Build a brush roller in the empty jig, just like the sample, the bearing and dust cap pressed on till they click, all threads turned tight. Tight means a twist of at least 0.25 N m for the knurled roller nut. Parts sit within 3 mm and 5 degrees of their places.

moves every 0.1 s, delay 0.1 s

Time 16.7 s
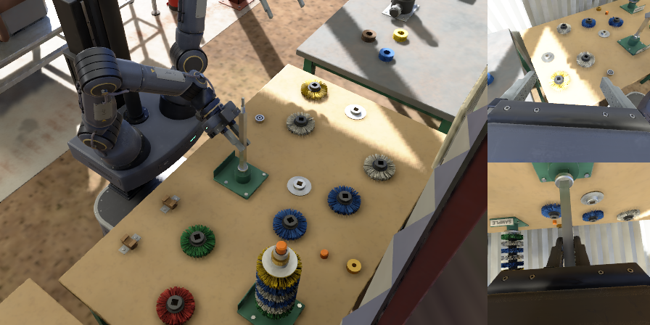C550 R505754473566557451560500580016e419673460 L541725603539553425409511460110e468668593

R498504500
R498504500
R499504500
R499503500
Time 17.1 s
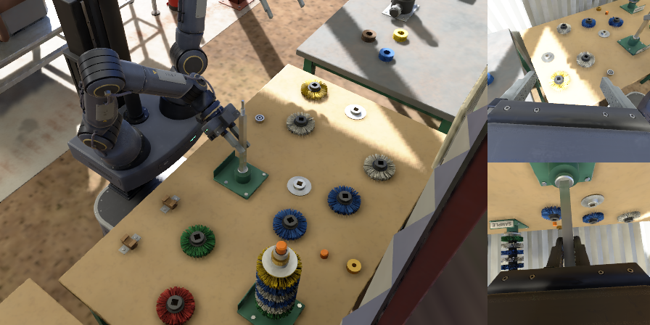C550 R505756473566557451560500580016e421674460 L541725603539553425409511460110e468668593

R499505499
R499498500
hold
hold
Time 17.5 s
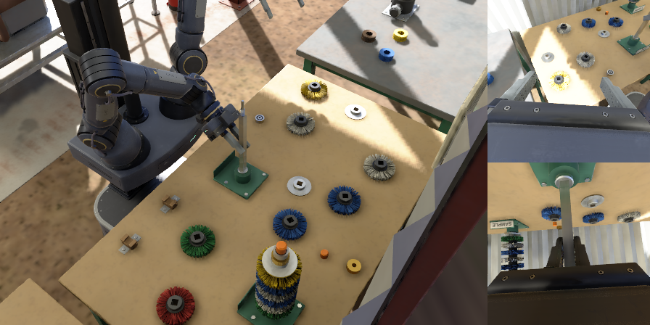C550 R505756473566557451560500580016e421674460 L541725603539553425409511460110e468668593

hold
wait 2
R499500499500500500528
hold
hold
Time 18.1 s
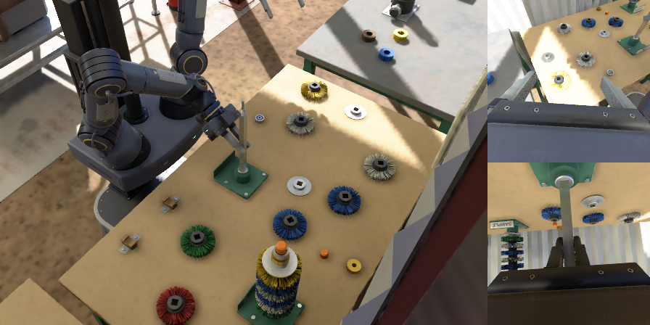C550 R505756473566557451560500580016e421674460 L541725603539553425409511460110e468668593

hold
hold
hold
hold
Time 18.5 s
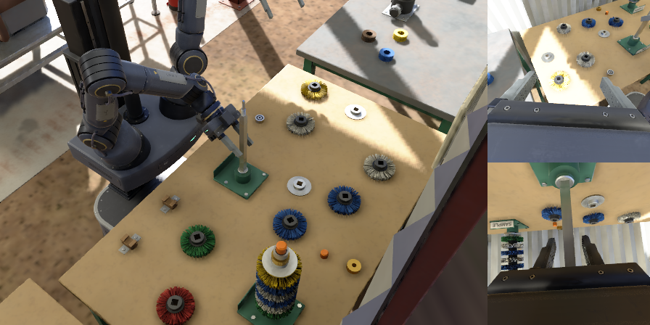C550 R505756473565557451560500580044e421674460 L541725603539553425409511460110e468668593

hold
hold
hold
hold
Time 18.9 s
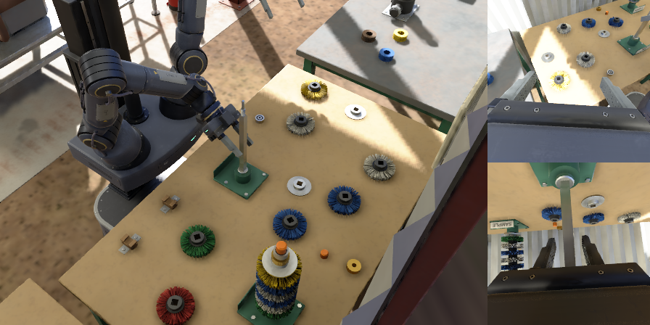C550 R505756473565557451560500580044e421674460 L541725603539553425409511460110e468668593

hold
hold
hold
hold
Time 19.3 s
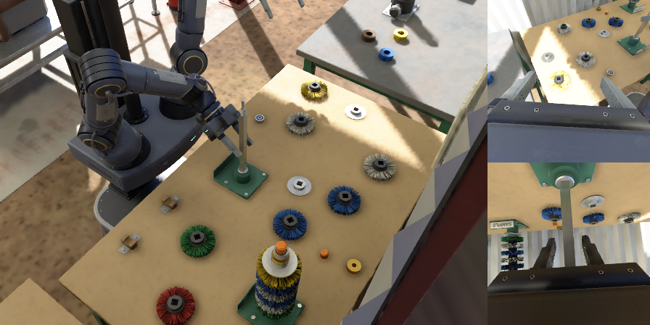C550 R505756473565557451560500580044e422674460 L541725603539553425409511460110e468668593

hold
hold
hold
hold
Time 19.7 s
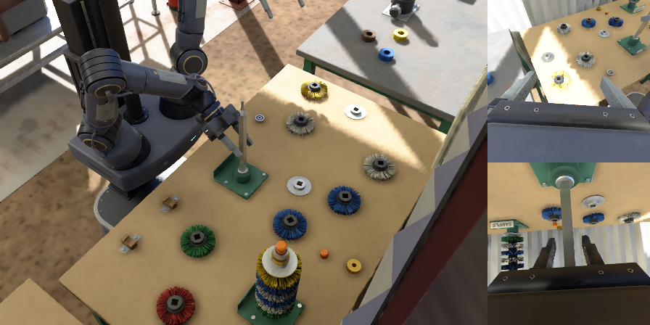C550 R505756473565557451560500580044e421674460 L541725603539553425409511460110e468668593

R492493504 L504504495500498500460
R485488509499499500500 L511510489500497501460
R479484511496496502500 L519518481500495501460
R477484508491493505500 L526524476500492501500
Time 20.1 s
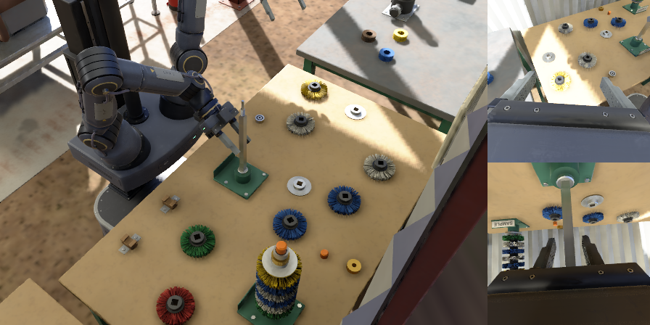C550 R503754474566557451559501580044e419673461 L543727601541553426410510458109e468668593

R480489498484487510500 L531528472499490501461
R485497489478481514500 L532529472499490502500
R488501481472476517500 L533531471500490502500
R489502476468473519500 L533531470500490502500
